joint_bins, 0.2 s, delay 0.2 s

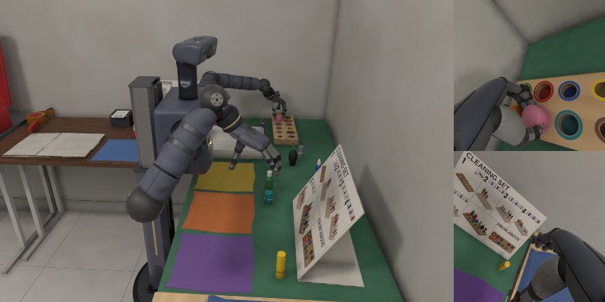R joints 113 99 -56 124 -76 106 -153, 299 -419 356, 0 0 -100, 100 0 0, 96, tips 15 -12 123, 21 106 124, 4 106 125, -13 107 122, -28 104 102. L joints 83 95 -95 75 81 -44 21, 434 728 65, 0 0 -100, -82 -58 0, 32, tips 16 -23 125, 24 -69 126, 7 -70 125, -10 -43 56, -22 -41 51. Torso joints 599. Base. Camera 299 -1293 842, -7 89 -45, 100 8 -1

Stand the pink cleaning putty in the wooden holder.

128 128 128 128 128 128 128 255 128 128 128 128 128 128 128 128 128 128 128 128 128 128 128 128 128 128 128 128 128 128 47 128 131 129 128 128 128 128 128 128 128 128 128 128 128 128 128 128 128 128
